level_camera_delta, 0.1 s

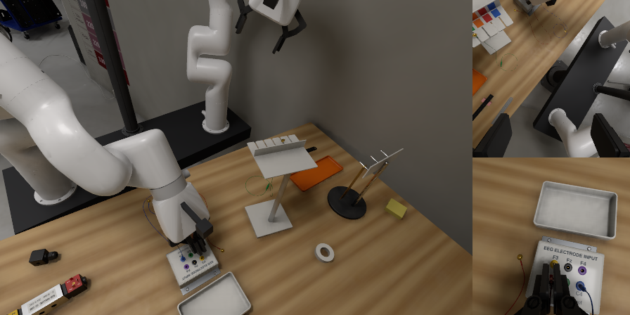R -44 565 245, 39 82 -41, -72 0 -69, 4. L 71 225 601, -34 92 -20, -91 -28 30, 89. Camera 634, 6 73 68, 100 -9 0

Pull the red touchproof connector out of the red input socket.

R500493500500500500496 L500500500
